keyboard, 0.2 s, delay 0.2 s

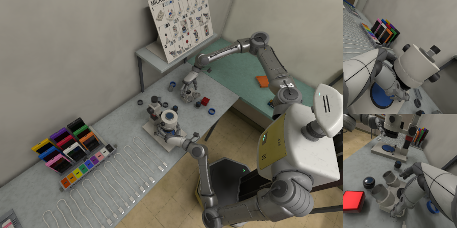R 195 924 806, 13 96 -23, -83 -2 -56, 104, tips 9 -10 133, 25 112 135, 7 113 136, -11 43 71. L 39 867 495, -27 23 94, 96 0 27, 94, tips 9 5 133, 26 -105 135, 6 -104 135, -11 -45 65. Base. Camera 995, 6 83 55, 100 -7 0

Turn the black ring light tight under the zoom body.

R> x1 L> a1 r1 k1 e8 x1 thumb 0 -1 0
